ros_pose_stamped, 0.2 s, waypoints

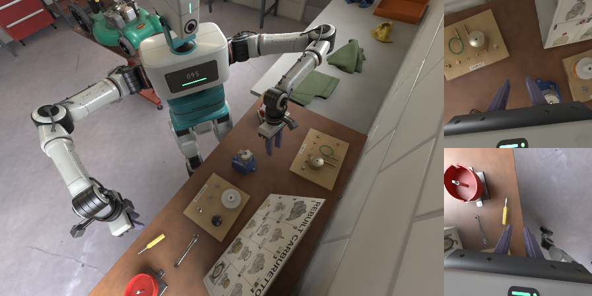R 546 -360 142, 0 0 -100, -96 -27 0, 32. L 445 228 118, 20 4 -98, 42 -91 5, 45. Base. Camera 792 -69 864, -50 11 -86, 33 94 -7
right_pose: {position: {x: 0.5457, y: -0.3599, z: 0.1415}, orientation: {x: -0.798, y: 0.603, z: 0.001, w: 0.000}}
right_gripper: {position: 0.0316}
left_pose: {position: {x: 0.4455, y: 0.2285, z: 0.1175}, orientation: {x: 0.971, y: 0.215, z: 0.101, w: 0.001}}
left_gripper: {position: 0.0450}
base: {forward: 0.0000, left: 0.0000, turn_left: 0.000}

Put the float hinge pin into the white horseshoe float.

right_pose: {position: {x: 0.5457, y: -0.3597, z: 0.1418}, orientation: {x: -0.798, y: 0.603, z: 0.001, w: 0.000}}
left_pose: {position: {x: 0.4553, y: 0.2789, z: 0.1092}, orientation: {x: 0.971, y: 0.182, z: 0.153, w: -0.008}}
left_gripper: {position: 0.0420}
